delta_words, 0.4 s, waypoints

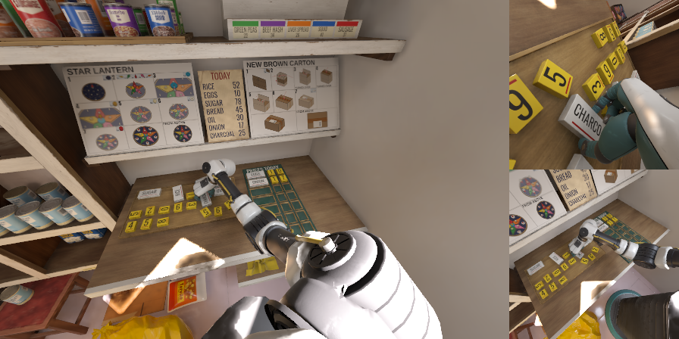R -243 637 542, -15 94 29, -91 -2 -42, 25, tips 15 18 124, 15 74 125, 6 44 73, -10 41 65, -21 39 59. Base. Head -45 40. Camera 660, 0 65 76, 100 0 0

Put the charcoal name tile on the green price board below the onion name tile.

R up 7 close 15t501513498i501489498m500500495r500500496l501500496 B500500500
